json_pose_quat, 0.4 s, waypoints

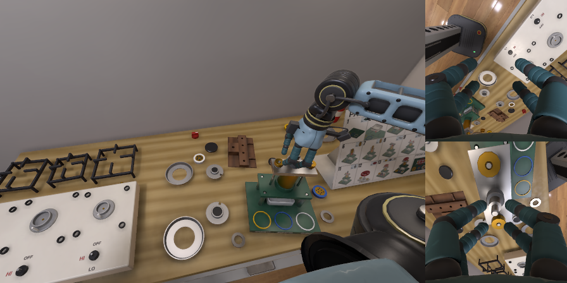R 313 -402 251, 7 8 -99, -78 63 0, 23, tips 18 -20 131, 19 20 132, -19 19 131, -19 -19 131. L 303 240 424, 0 0 -100, 94 33 0, 49, tips 19 33 131, 19 -33 131, -19 -33 131, -19 33 131. Base. Head -29 46. Camera 123 -39 669, 61 -33 -72, -48 -88 0
{"right": {"position": [0.313, -0.402, 0.251], "rotation": [0.048, -0.431, 0.901, 0.022], "gripper": 0.023, "thumb": [0.018, -0.020, 0.131], "index": [0.019, 0.020, 0.132], "middle": [-0.019, 0.019, 0.131], "ring": [-0.019, -0.019, 0.131]}, "left": {"position": [0.303, 0.240, 0.424], "rotation": [0.000, -0.579, -0.815, 0.000], "gripper": 0.049, "thumb": [0.019, 0.033, 0.131], "index": [0.019, -0.033, 0.131], "middle": [-0.019, -0.033, 0.131], "ring": [-0.019, 0.033, 0.131]}, "base": [0.000, 0.000, 0.000], "head": [-0.499, 0.800]}

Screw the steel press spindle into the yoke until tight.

{"right": {"position": [0.296, -0.399, 0.251], "rotation": [0.031, -0.817, 0.575, 0.044], "index": [0.019, 0.019, 0.131]}, "left": {"gripper": 0.050}, "head": [-0.497, 0.800]}
